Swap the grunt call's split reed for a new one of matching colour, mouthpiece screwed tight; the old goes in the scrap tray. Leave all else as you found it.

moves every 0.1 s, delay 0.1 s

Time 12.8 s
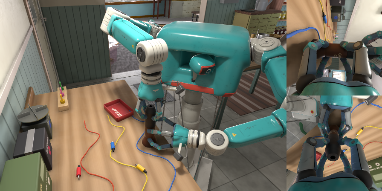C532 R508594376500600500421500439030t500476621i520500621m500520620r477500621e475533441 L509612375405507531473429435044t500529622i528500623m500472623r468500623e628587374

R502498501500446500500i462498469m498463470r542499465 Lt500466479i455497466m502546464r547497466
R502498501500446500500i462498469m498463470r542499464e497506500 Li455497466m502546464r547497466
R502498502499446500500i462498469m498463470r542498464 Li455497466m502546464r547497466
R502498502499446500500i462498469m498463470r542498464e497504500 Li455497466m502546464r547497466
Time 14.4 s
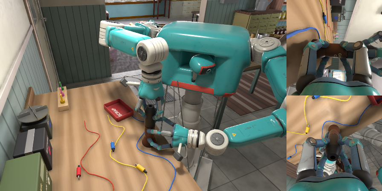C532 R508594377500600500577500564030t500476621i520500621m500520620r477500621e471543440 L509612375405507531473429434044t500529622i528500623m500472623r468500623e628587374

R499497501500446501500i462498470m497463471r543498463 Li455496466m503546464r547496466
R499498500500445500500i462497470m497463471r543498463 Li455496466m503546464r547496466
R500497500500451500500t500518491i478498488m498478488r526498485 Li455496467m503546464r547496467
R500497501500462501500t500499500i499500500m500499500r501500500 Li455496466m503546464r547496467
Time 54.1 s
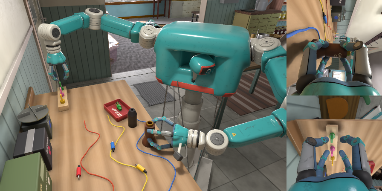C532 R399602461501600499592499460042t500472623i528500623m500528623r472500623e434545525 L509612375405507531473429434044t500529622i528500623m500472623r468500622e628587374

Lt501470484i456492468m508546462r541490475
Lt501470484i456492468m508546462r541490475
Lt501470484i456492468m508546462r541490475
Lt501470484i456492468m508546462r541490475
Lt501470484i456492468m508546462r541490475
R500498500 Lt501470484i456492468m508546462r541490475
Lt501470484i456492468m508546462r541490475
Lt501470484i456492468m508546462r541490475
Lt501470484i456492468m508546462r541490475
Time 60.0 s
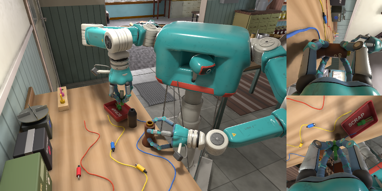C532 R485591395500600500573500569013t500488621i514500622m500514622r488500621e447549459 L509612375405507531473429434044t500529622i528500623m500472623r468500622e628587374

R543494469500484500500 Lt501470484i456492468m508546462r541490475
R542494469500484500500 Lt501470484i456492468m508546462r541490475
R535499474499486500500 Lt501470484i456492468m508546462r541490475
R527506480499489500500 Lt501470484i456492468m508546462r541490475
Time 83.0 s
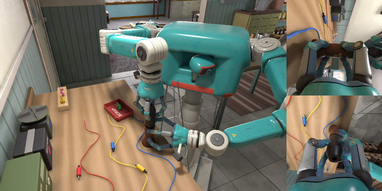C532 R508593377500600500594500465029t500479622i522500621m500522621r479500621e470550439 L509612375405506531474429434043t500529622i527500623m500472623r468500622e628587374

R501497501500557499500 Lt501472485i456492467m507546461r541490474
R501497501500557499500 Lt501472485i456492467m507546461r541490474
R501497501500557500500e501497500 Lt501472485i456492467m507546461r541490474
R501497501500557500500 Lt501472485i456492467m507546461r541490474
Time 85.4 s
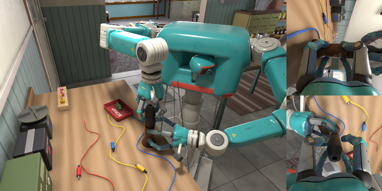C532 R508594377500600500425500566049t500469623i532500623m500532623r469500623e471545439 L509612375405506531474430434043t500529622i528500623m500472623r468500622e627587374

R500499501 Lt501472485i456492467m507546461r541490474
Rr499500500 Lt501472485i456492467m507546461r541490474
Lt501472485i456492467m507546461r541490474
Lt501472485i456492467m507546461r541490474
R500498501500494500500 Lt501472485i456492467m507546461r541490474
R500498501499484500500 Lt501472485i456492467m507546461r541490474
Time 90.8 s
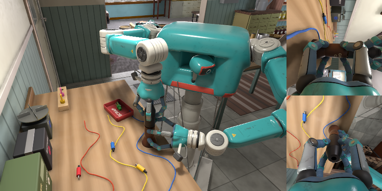C532 R508594376500600500597500475029t500478622i521500622m500521622r478500622e471550438 L509612375405506531474429434043t500529622i528500623m500472623r468500622e627587374

R500497501500557499500t500523487i469499479m500470480r530499480 Lt501472485i456492467m507546461r541490474
R500497501500557500500i469499479r530499480e500496501 Lt501472485i456492467m507546461r541490474
R500498501500557500500t500525486i467499477m500467478r532499478 Lt501472485i456492467m507546461r541490474
R500498501500556499500i467499477m500467477r533499478 Lt501472486i456492467m507546462r541490474
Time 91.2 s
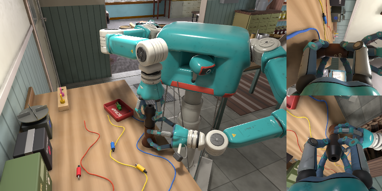C532 R508594376500600500546500411030t500478622i521500622m500521622r478500622e471549438 L509612375405506531474429434043t500529622i528500623m500472623r468500622e627587374

R500498501499556499500t500526484i465499475m500465475r534499476e499495501 Lt501472485i456492467m507546461r541490474
R500498501500557500500t500527482i463499472m500464472r536499473 Lt501472485i456492467m507546461r541490474
R500498501500557500500t500529481i462499470m500462470r537499471 Lt501472485i456492467m507546461r541490474
R500498501500557499500t500531478i459499465m500460465r540499466 Lt501472486i456492467m507546462r541490474
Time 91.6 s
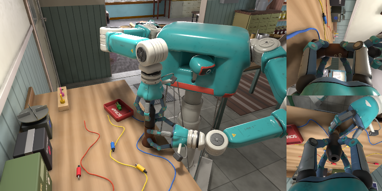C532 R508594376500600500466500406030t500478622i521500622m500521622r478500622e471548439 L509612375405506531474429434043t500529622i527500623m500472623r468500622e627587374

R500497501500557499500i459499465r540499466 Lt501472486i456492467m507546462r541490474
R500497501500557499500i459499465r540499466e500495501 Lt501472486i456492467m507546462r541490474
R500497501500556500500i459499465m500460466r540499466 Lt501472485i456492467m507546461r541490474
R500497502500556500500t500526484i464498474m500465475r535498475 Lt501472485i456492467m507546461r541490474
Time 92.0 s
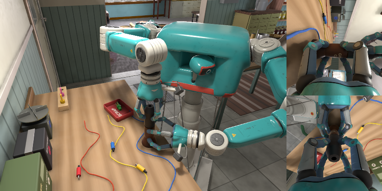C532 R507594376500600500407500462029t500478622i521500622m500521622r478500622e471547439 L509612375405506531474429434043t500529622i528500623m500472623r468500622e627587374

R501498502500557500500t500522487i469498479m500469480r530498480 Lt501472486i456492467m507546462r541490474
R501498502500557499500t500522488i470498480m500471481r529498481 Lt501472486i456492467m507546462r541490474
R501498501500549499500t500511495i484499493m500484493r516499493e500496501 L501500500t501472486i456492467m507546462r541490474
R500498501500538500500t500501500i499500500m500499500r501500500 Lt501472485i456492467m507546461r541490474
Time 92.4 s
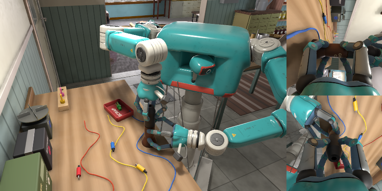C532 R508594377501600500409501542030t500478622i522500622m500521622r478500622e470546439 L509612375405506531474429434043t500529622i527500623m500472623r468500622e627587374

R500499501500524500500t500499500i501500500m500501500r499500500 Lt501472485i456492467m507546461r541490474
R501499501500510500500t500498500i502500500m500502500r498500500 Lt501472485i456492467m507546461r541490474
Rt500497499i503500499m500503499r497500499 Lt501472486i456492467m507546461r541490474
R500499501t500493500i508500500m500508500r493500500 Lt501472486i456492467m507546461r541490474
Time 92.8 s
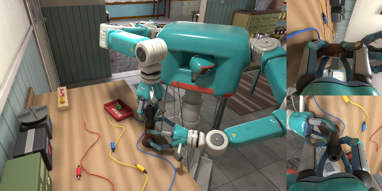C532 R508594377500600500425500566035t500475622i524500623m500524622r476500622e470545439 L509612375405506531474429434043t500529622i528500623m500472623r468500622e627587374

Rt500493500i509500500m500508500 Lt501472486i456492467m507546461r541490474
Rt500495501i506500501m500506501r494500501 Lt501472485i456492467m507546461r541490474
R500499501500499500500m500503501 Lt501472485i456492467m507546461r541490474
R500498501500492500500 Lt501472486i456492467m507546461r541490474
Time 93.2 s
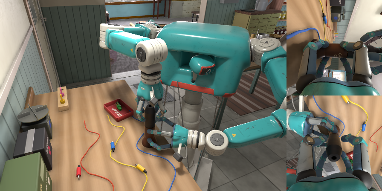C532 R507594377500600500425500566050t500468623i532500623m500531623r469500622e470545439 L509612375405506531474430434043t500529622i528500623m500472623r468500622e627587374

R501498501500481501500m500501500 Lt501472486i456492467m507546461r541490474
R501498501500465501500 Lt501472486i456492467m507546461r541490474
R501499501500452500500e499501501 Lt501472485i456492467m507546461r541490474
R500499501500446500500t500499500 Lt501472486i456492467m507546461r541490474
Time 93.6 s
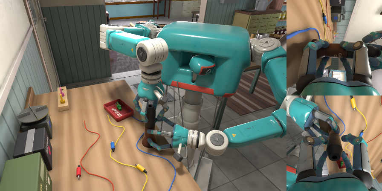C532 R508594377500600500406500534051t500468623i532500623m500532623r468500623e471546439 L509612375405506531474430434043t500529622i528500623m500472623r468500622e627587374

R500498500500444501500 Lt501472486i456492467m507546461r541490474
R500498500500444501500 Lt501472486i456492467m507546461r541490474
R501498501500444500500 Lt501472485i456492467m507546461r541490474
R500499501500444500500e500501499 Lt501472486i456492467m507546461r541490474
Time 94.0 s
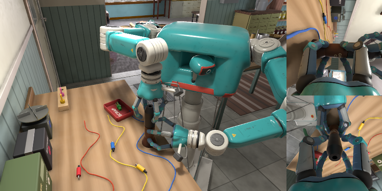C532 R508594377500600500411500455052t500467623i532500623m500533623r468500623e471547439 L509612375405506531474430434043t500529622i528500623m500472623r468500622e627587374

R500499501500443501500 Lt501472486i456492467m507546461r541490474
R500498501499444501500 Lt501472486i456492467m507546461r541490474
R501499501500444501500 Lt501472486i456492467m507546461r541490474
R500499500500444501500 Lt501472486i456492467m507546461r541490474
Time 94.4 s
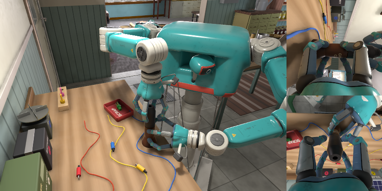C532 R508594377500600499473499404052t500467623i532500623m500533623r468500623e470548439 L509612375405506531474430434043t500529622i528500623m500472623r468500622e627587374

R501499500500444501500 Lt501472485i456492467m507546461r541490474
R500498501500444500500e499500501 Lt501472486i456492467m507546461r541490474
R500498501500443501500 Lt501472486i456492467m507546461r541490474
R500498501500444501500 Lt501472486i456492467m507546461r541490474
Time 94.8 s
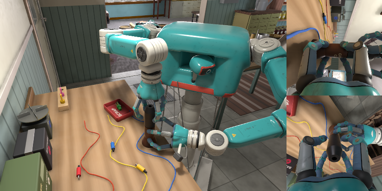C532 R508594377500600500553499415052t500467623i532500623m500533623r468500623e470549439 L509612375405506531474430434043t500529622i528500623m500472623r468500622e627587374

R501499501500444501500 Lt501472486i456492467m507546461r541490474
R500499501500444501500 Lt501472486i456492467m507546461r541490474
R500498501500444501500e500499500 Lt501472486i456492467m507546461r541490474
R500499501500444501500 Lt501472486i456492467m507546461r541490474
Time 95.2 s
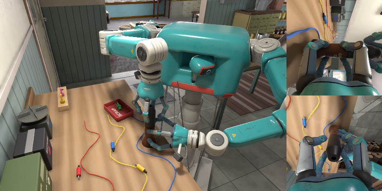C532 R508594377500600499598500481052t500467623i532500623m500533623r468500623e470551439 L509612375405506531474430434043t500529622i528500623m500472623r468500622e628587374

R500499500500444501500 Lt501472486i456492467m507546461r541490474
R500499500500443501500 Lt501472486i456492467m507546461r541490474
R500498501500443501500 Lt501472486i456492467m507546461r541490474
R501499501500444501500e500500500 Lt501472486i456492467m507546461r541490474
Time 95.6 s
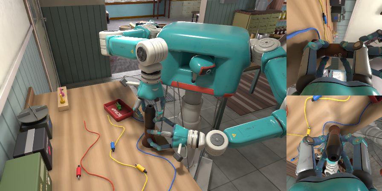C532 R507594377500600500580500560052t500467623i532500623m500533623r468500623e470551438 L509612375405506531474430434043t500529622i528500623m500472623r468500622e628587374

R501499501500444501500 Lt501472486i456492467m507546461r541490474
R501498501500444501500 Lt501472486i456492467m507546461r541490474
R500499501500445500500t500503500i496500500m500497500r503500500 Lt501472486i456492467m507546461r541490474
R500499500500452500500t500511500i488500500m500489500r511500500 Lt501472486i456492467m507546461r541490474
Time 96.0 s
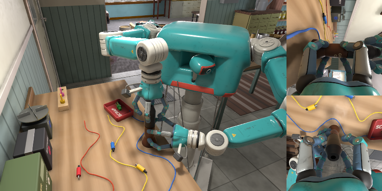C532 R508594377500600500511500599052t500467623i532500623m500533623r468500623e470552438 L509612375405506531474430434043t500529622i528500623m500472623r468500622e627587374

R500499500500462501500t500512500i488500500m500489500e500498501 Lt501472486i456492467m507546461r541490474
R501498501500478501500t500512500i488500500m500488500r511500500 Lt501472486i456492467m507546461r541490474
R500498501500492500500t500504498i492500497m500493498r506500498 Lt501472486i456492467m507546461r541490474
Rt500518490i474500484m500476486r525500486 Lt501472486i456492467m507546461r541490474
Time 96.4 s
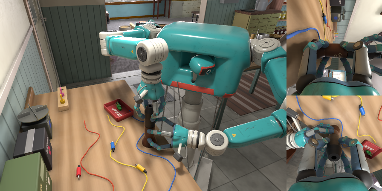C532 R508594377500600500465500594033t500476624i523500624m500523624r476500624e470551438 L509612375405506531474429434043t500529622i527500623m500472623r468500622e628587374

Rt500529479i460500467m500462469r539500469 Lt501472486i456492467m507546461r541490474
R501498501500501500500t500533476i457500462m500459464r542500463 Lt501472486i456492467m507546461r541490474
R501497501500509500500i458500463m500460465 Lt501472486i456492467m507546461r541490474
R501497501500519500500t500531478m500460466r541500465 Lt501472486i456492467m507546461r541490474
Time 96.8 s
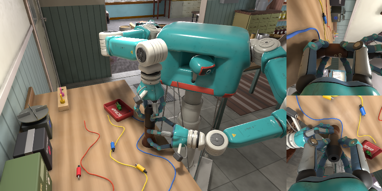C532 R508594377500600500467500594029t500478622i521500622m500521622r478500622e470552438 L509612375405506531474429434043t500529622i527500623m500472623r468500622e628587374

R501497501500527500500 Lt501472486i456492467m507546461r541490474
R501497501500531500500 Lt501472486i456492467m507546461r541490474
R501497501500533500500 Lt501472486i456492467m507546461r541490474
R501497501500534499500 Lt501472486i456492467m507546461r541490474
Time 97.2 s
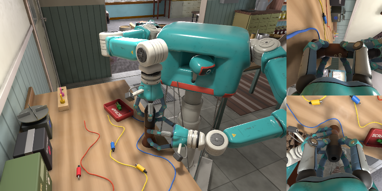C532 R508594377500600500507500600029t500478622i521500622m500521622r478500622e470552438 L509612375405506531474429434043t500529622i527500623m500472623r468500622e628587374

R501497501499534499500 Lt501472486i456492467m507546461r541490474
R501497501499534500500e500496500 Lt501472486i456492467m507546461r541490474
R501497501500533500500 Lt501472486i456492467m507546461r541490474
R501497501500533500500 Lt501472486i456492467m507546461r541490474
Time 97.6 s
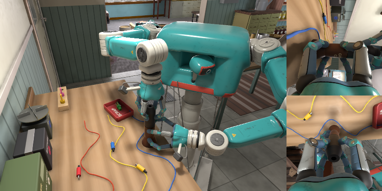C532 R508594377500600500554501584029t500478622i521500622m500521622r478500622e470552438 L509612375405506531474429434043t500529622i527500623m500472623r468500622e628587374

R501497501500533499500 Lt501472486i456492467m507546461r541490474
R501497501500533499500 Lt501472486i456492467m507546461r541490474
R501497501500533500500 Lt501472486i456492467m507546461r541490474
R501497501500533500500e501495500 Lt501472486i456492467m507546461r541490474
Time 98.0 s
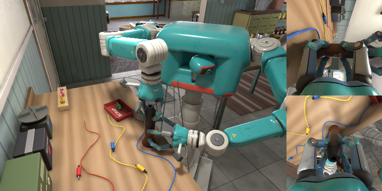C532 R508594377500600500587500549029t500478622i521500622m500521622r478500622e470552438 L509612375405506531474429434043t500529622i527500623m500472623r468500622e628587374

R501497501500533500500 Lt501472486i456492467m507546461r541490474
R500497501500533499500 Lt501472486i456492467m507546461r541490474
R501497501499533499500 Lt501472486i456492467m507546461r541490474
R501497501499533500500 Lt501472486i456492467m507546461r541490474
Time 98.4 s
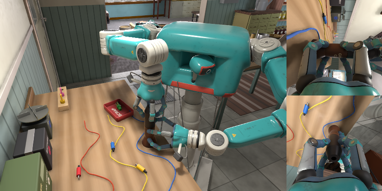C532 R508594377500600500600500503029t500478622i521500622m500521622r478500622e471551438 L509612375405506531474429434043t500529622i527500623m500472623r468500622e628587374

R501497501500532500500 Lt501472486i456492467m507546461r541490474
R501497501500533500500 Lt501472486i456492467m507546461r541490474
R500497501500533499500e500497500 Lt501472486i456492467m507546461r541490474
R500497501500533499500 Lt501472486i456492467m507546461r541490474
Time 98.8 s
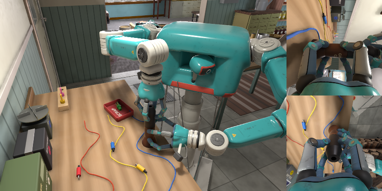C532 R508594377500600500590500456029t500478622i521500622m500521622r478500622e471551438 L509612375405506531474429434043t500529622i527500623m500472623r468500622e628587374

R500497501500533500500 Lt501472486i456492467m507546461r541490474
R501497501500533500500 Lt501472486i456492467m507546461r541490474
R501497501500533500500i459499464r541499465 Lt501472486i456492467m507546461r541490474
R501497501500533500500e500495502 Lt501472486i456492467m507546461r541490474
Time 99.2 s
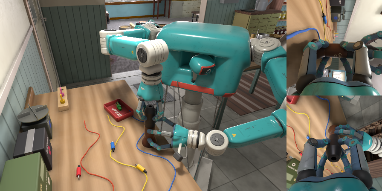C532 R508595376500600500559500419029t500478622i521500622m500521622r478500622e471550438 L509612375405506531474429434043t500529622i527500623m500472623r468500622e627587374

R501497501499533500500 Lt501472486i456492467m507546461r541490474
R500497501499533500500 Lt501472486i456492467m507546461r541490474
R500497501500532499500 Lt501472486i456492467m507546461r541490474
R500497501500533499500 Lt501472486i456492467m507546461r541490474
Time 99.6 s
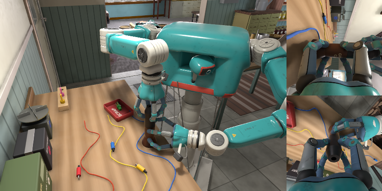C532 R508595376500600500514500401029t500478622i521500622m500521622r478500622e471549439 L509612375405506531474429434043t500529622i527500623m500472623r468500622e628587374

R500497501500533500500 Lt501472486i456492467m507546461r541490474
R500497501500533500500 Lt501472486i456492467m507546461r541490474
R500497501500533500500 Lt501472486i456492467m507546461r541490474
R500497501500533500500e500496501 Lt501472486i456492467m507546461r541490474
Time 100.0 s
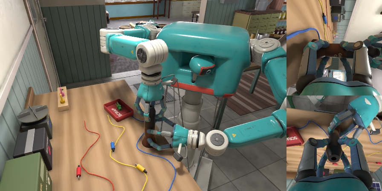C532 R508595376500600500466500406029t500478622i521500622m500521622r478500622e471549439 L509612375405506531474429434043t500529622i527500623m500472623r468500622e628587374

R501497501500533500500 Lt501472486i456492467m507546461r541490474
R501497501500532500500 Lt501472486i456492467m507546461r541490474
R500499501500490500500 L500499501500500500500t501472486i456492467m507546462r541490475
R500498501 L500498501t501472486i456492467m507546462r541490475
